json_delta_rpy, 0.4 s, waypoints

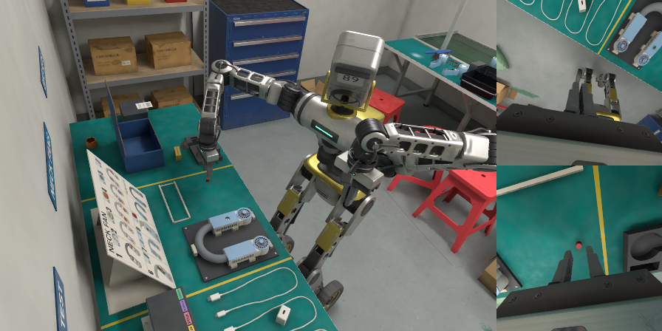R 381 -297 54, 0 0 -100, -25 -97 0, 26. L 328 259 332, 0 0 -100, 0 -100 0, 4. Base. Camera 980 554 983, -53 -55 -65, -76 64 8

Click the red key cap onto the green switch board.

{"right": {"position": {"x": -0.6, "y": 0.8, "z": -34.9}, "rotation": {"roll": 0.0, "pitch": -0.4, "yaw": -0.1}}, "left": {"position": {"x": 0.0, "y": 0.0, "z": -0.1}, "grip": 0.06}}
